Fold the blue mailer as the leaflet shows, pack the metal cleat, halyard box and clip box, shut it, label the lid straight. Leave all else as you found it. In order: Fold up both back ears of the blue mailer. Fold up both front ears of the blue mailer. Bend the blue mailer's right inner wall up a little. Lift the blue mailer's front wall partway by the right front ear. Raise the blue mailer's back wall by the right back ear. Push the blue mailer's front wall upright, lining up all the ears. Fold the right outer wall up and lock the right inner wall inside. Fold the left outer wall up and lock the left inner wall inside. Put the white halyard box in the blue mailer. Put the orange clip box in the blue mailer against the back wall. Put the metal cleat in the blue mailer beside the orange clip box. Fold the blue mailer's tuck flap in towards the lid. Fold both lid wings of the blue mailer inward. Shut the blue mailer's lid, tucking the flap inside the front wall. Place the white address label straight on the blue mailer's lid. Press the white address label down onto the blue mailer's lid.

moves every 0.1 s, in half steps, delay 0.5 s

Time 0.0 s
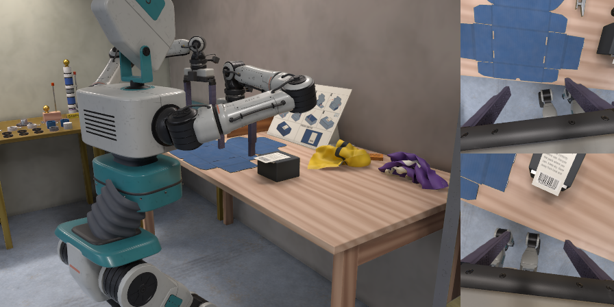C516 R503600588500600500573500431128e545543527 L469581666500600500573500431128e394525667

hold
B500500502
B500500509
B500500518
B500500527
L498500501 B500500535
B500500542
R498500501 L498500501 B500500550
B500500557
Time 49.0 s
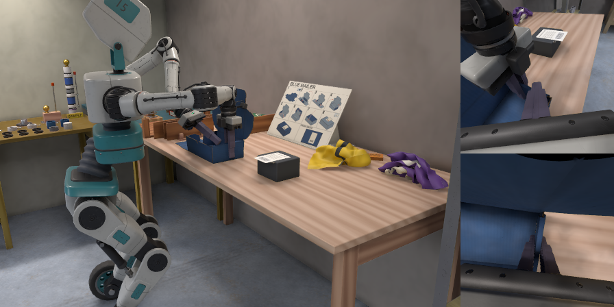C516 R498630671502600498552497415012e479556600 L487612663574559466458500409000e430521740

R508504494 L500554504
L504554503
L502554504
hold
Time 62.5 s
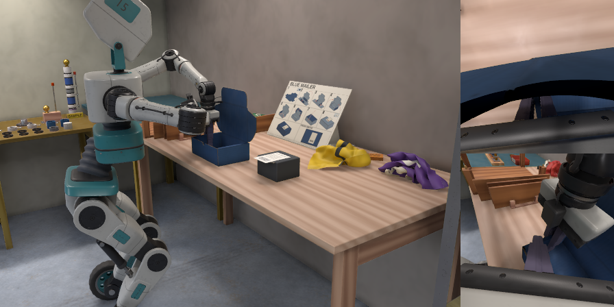C516 R463612705505559581600498496000e469569576 L473630711499600503553503415012e430536763

R553452401471538519500 L428464610504502491500e400476595
R553466406470546524500 L446490637507502487500e392500602
R552482409469554527500 L474496648508502485500e396520591
R552494409467558528500 L505498652508504485500e410532575
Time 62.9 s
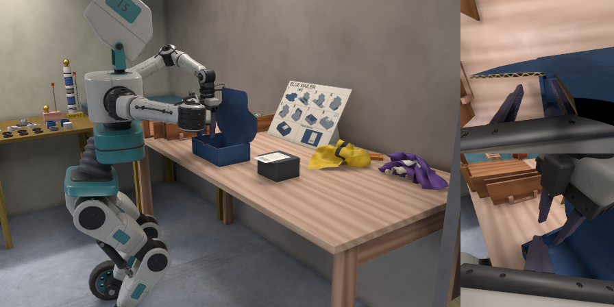C516 R466611699506566575600502491000e468565573 L472613713498600504553504415074e425528765

R551500409467560528500 L530500653510504484500e428538557
R548502409467560528500 L550504652510502484500e447538542
R545502408467560528500 L558504650510502484500e462536531
R544498410467560528500 L562504650512504483500e473532522
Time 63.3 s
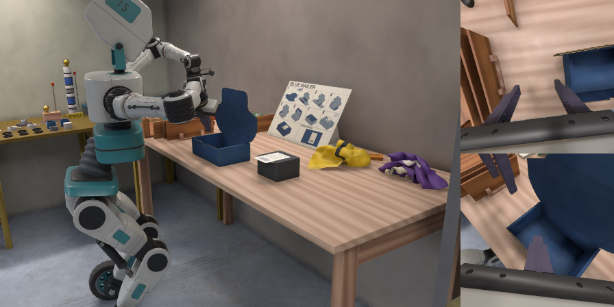C516 R477602678514580558592511462000e461556564 L460601734507600507552502414080e404522783

R542498414467556528500 L564504649511504481500e482532518
R534498429473546522500 L564504649511502481500e496530513
R521500449480532514500 L564506649512502483500e505528509
R512500474488518506500 L565514646511504481500e514528506
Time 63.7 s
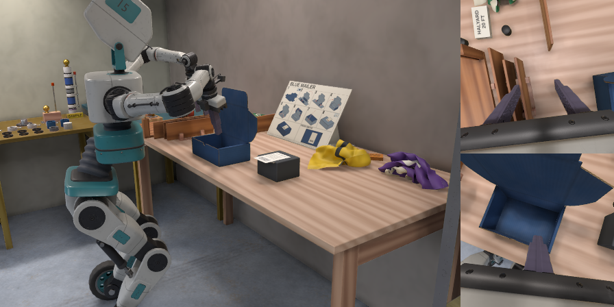C516 R487601660516593534568515428000e461551565 L464600763518598511550501413080e387530797

L561526639509504482500
R500500500 L545544607509502487500
L529550566507500492500
L514534531504500496500
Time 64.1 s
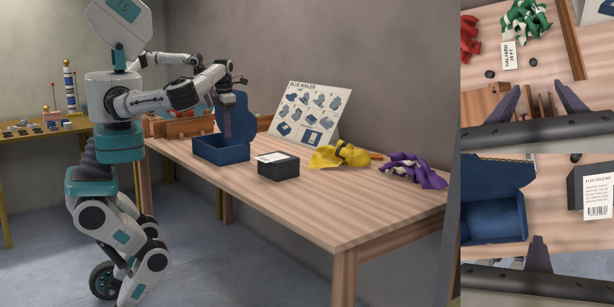C516 R496601642504600507530506405000e464548569 L477600794531594516548500412080e383536801

L504514512
hold
L501502502502500499500
hold
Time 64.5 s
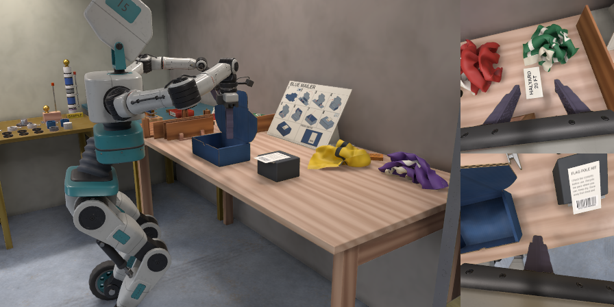C516 R498601637500600500519500402000e465547571 L490604824542589520546499411080e387543802

L500504500500500500497
L505518502500500500496
L509536504
L515560508500500500497
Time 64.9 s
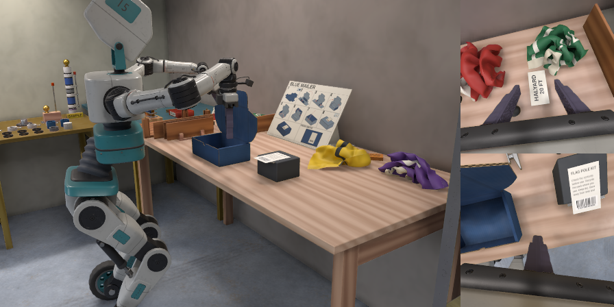C516 R498601637500600500519500402000e465547571 L492610830544587522545500411080e388545802

L519574511
L515572508500500500497
L509558504
L504538503502500499497
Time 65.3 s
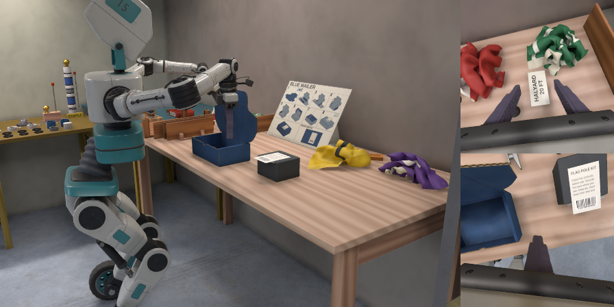C516 R498601637500600500519500402000e465547571 L493611830545587522545500411076e389546802

L501522502
L500510500
hold
hold
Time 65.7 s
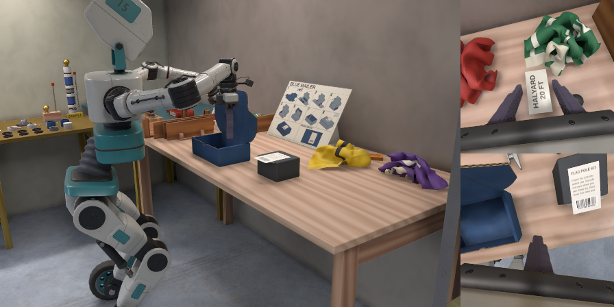C516 R498601637500600500519500402000e465547571 L496626832544587522545500411070e394552801

L500500500500500500497
L500500500500500500496
hold
L500500500500500500497
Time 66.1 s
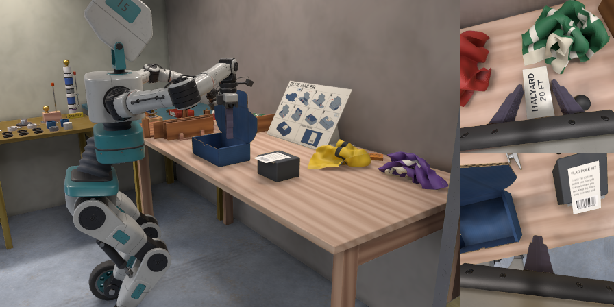C516 R498601637500600500519500402000e465547571 L497631833545587523545500411067e396554801

hold
L500500500500500500497
hold
hold
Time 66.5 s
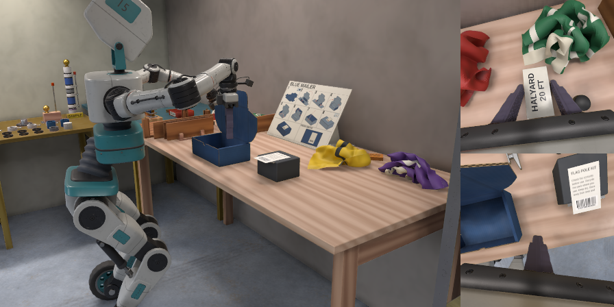C516 R498601637500600500519500402000e465547571 L497631833545587523545500411063e395554801

L500498500
L499488498
L499472498e493482499
L494442496e485470501
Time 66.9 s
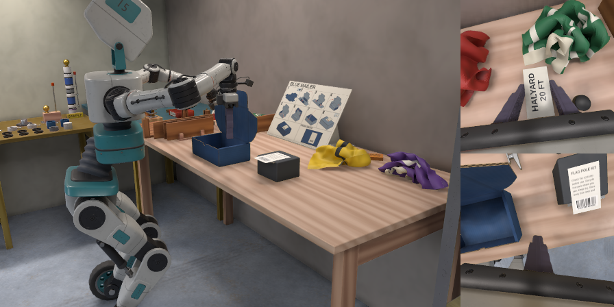C516 R498601637500600500519500402000e465547571 L497631833545587523545500411058e395554801

L487418493e475466504
L487422496e477470503
L491444496
L495472498498500501500
hold
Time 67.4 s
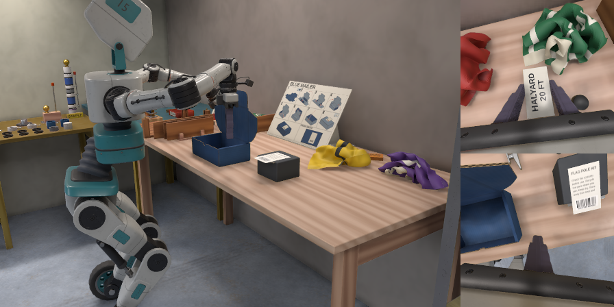C516 R498601637500600500519500402000e465547571 L496629832545586523545500411058e395553801

L500500500
hold
hold
hold
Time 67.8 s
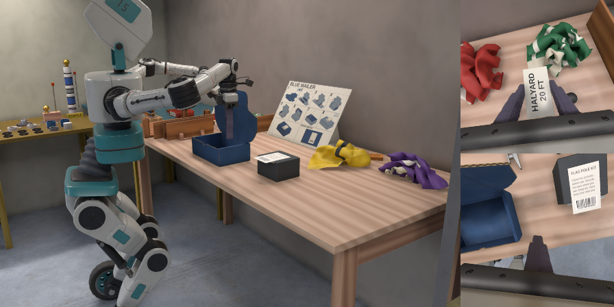C516 R498601637500600500519500402000e465547571 L494614831545586523545500411058e391546801

L497472490
L492442479
L481410458
L470400432500498500500
L458426403e457462499
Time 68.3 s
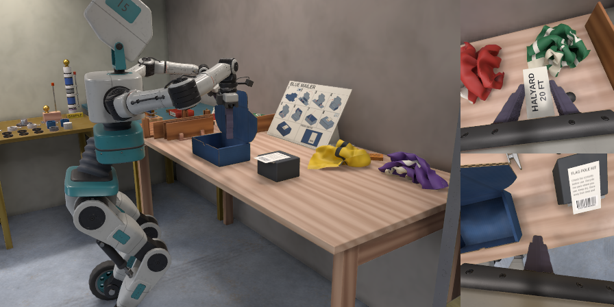C516 R498601637500600500519500402000e465547571 L494612831544587522545500411058e390546801

L449464380500498500500
L443490370
L443498365498498501500
L442502363498496501500
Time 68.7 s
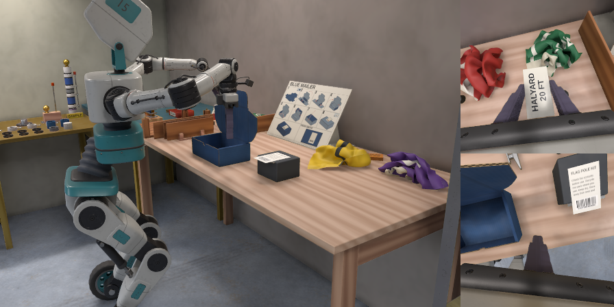C516 R498601637500600500519500402000e465547571 L492601826545587522545500411058e387542801

L442502363e504470487
L440502364499498503500e515460481
L440502364e529456474
L444502362496498502500e542448463
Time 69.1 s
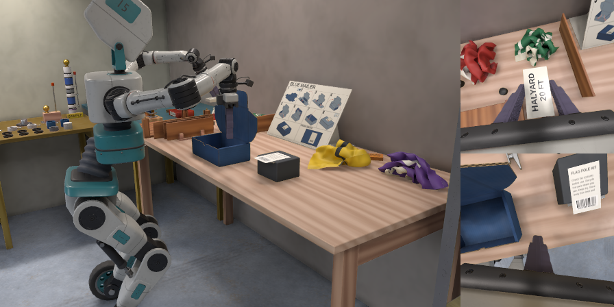C516 R498601637500600500519500402000e465547571 L481590802545586524546500411058e378536802

L448502361498496501500e556438447
L458502360e573432427
L474504356499498503500e585434408
L504502357e596444389
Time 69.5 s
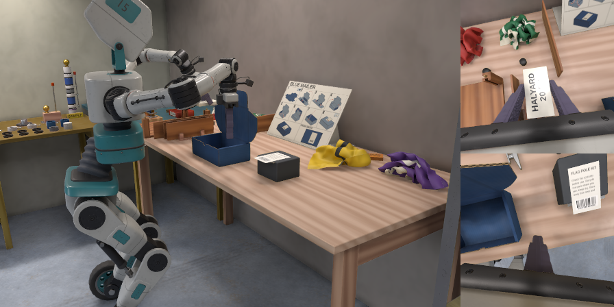C516 R498601637500600500519500402000e465547571 L469590773544586525549500413058e378530799

L535502361496498502500e596462380
L570504377e592486384
L594512394e587510393
L598540410498500501500e584532404
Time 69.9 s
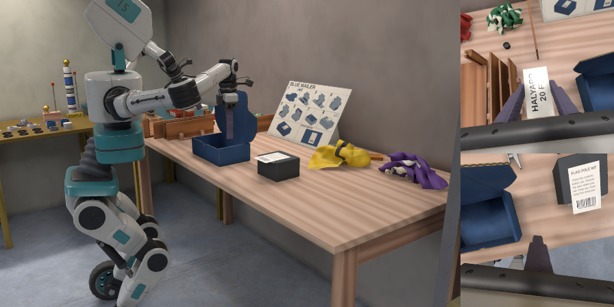C516 R498601637500600500519500402000e465547571 L458590743544586526551500414058e390517788

L587576424e577548414
L561610449
L535632471
L513634487
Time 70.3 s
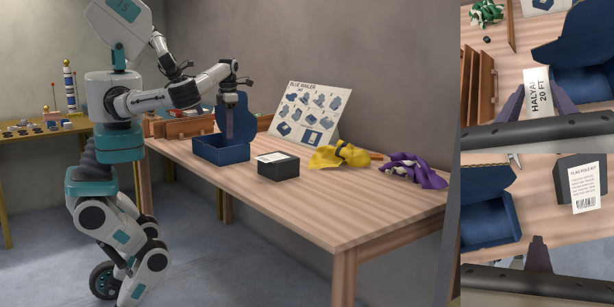C516 R498601637500600500519500402000e465547571 L462590717543586527552501415058e410508763

L504618494
L499578498
L499536498497500499507
L499512498
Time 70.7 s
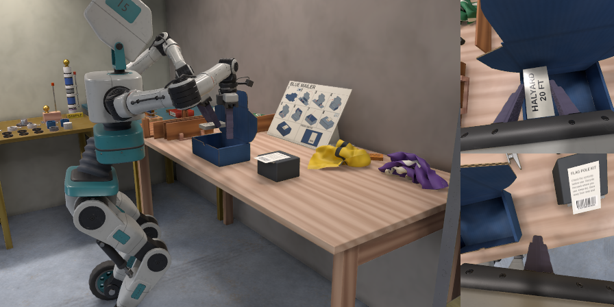C516 R498601637500600500519500402000e465547571 L482605699542587527553501415058e427517744

L500504500500500500500
hold
hold
hold
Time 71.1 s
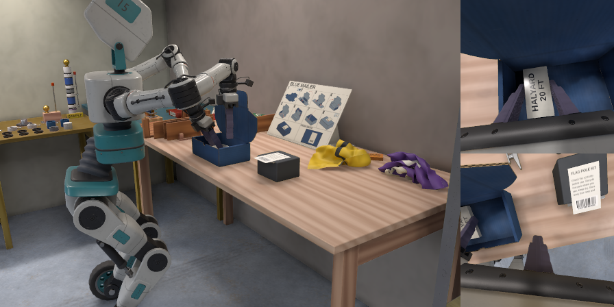C516 R498601637500600500519500402000e465547571 L484629697542587527553501415058e435530739

L500474500
L500444500
L500408500e471450514
L500388500e463442516
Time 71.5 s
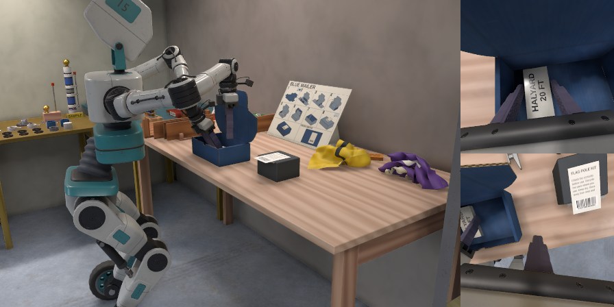C516 R498601637500600500519500402000e465547571 L484631697542587526553500415065e435531738

L500400500
L500432500
L500466500
hold
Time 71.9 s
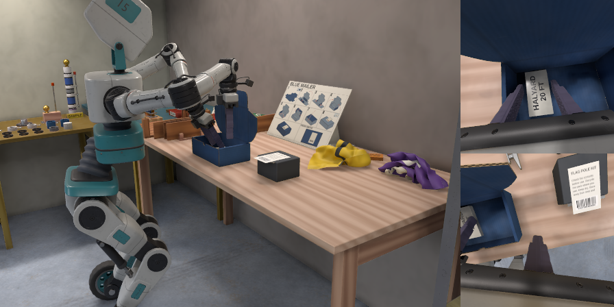C516 R498601637500600500519500402000e465547571 L484622697542587526553500415065e434527740

hold
hold
hold
hold
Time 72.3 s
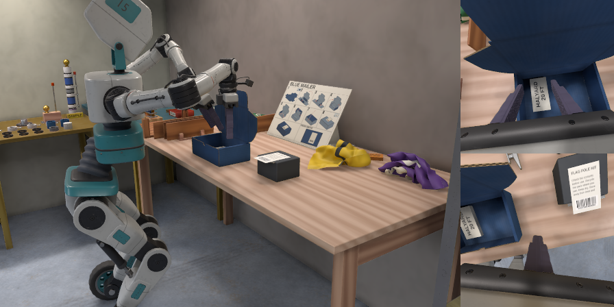C516 R498601637500600500519500402000e465547571 L484604697542587526553500415065e427518743

B500500496
B500500489
B500500480
R501500497 L501500497 B500500472
B500500464
B500500457
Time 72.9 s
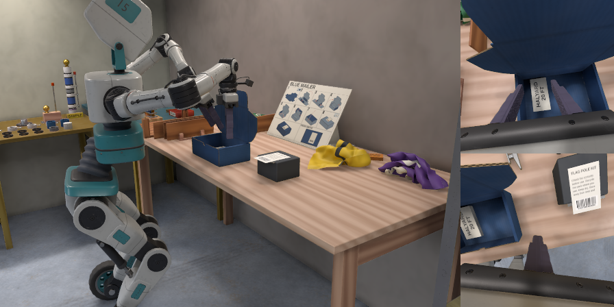C516 R498601637500600500519500402000e465547571 L484603697542587526553500415065e427517743

R499500498 B500500450
B500500444
B500500438
B500500433
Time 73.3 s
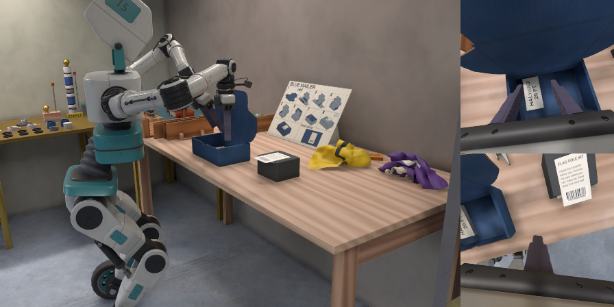C516 R496601630500600500514500401000e459547566 L486603691544587524548500412065e431517740

L499498498 B500500429
B500500425
B500500422
B500500420
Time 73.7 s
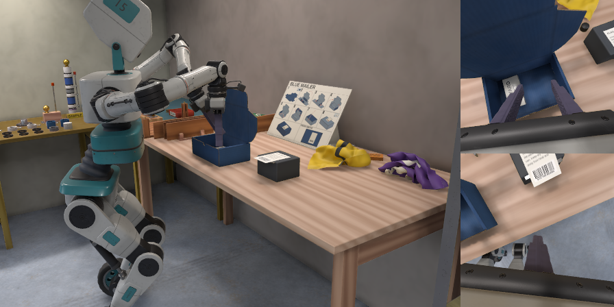C516 R487601609500600500496500400000e442547554 L488603671547587516532500405065e441517730

B500500419
B500500418
B500500419
B500500420
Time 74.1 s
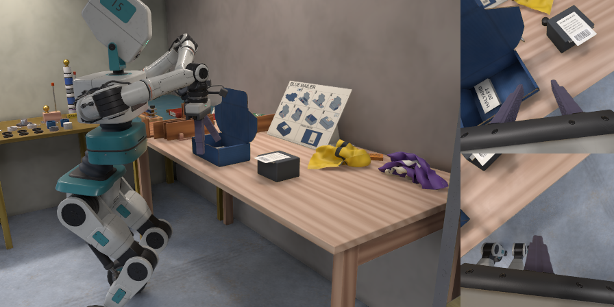C516 R471601585500600500474500403000e416547541 L485603645550587505510500401065e452517714

B500500422
B500500425
B500500429
B500500434
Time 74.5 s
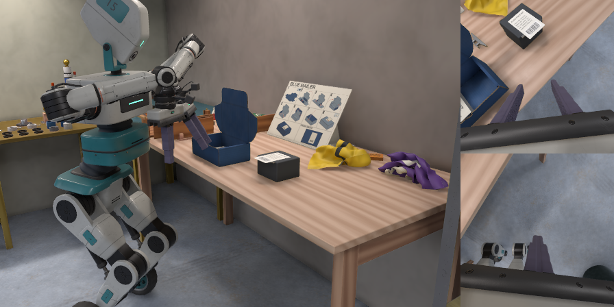C516 R447601563500600500451500413000e383547534 L476603617549587493485500401065e461517692

B500500439
B500500444
B500500450
B500500457
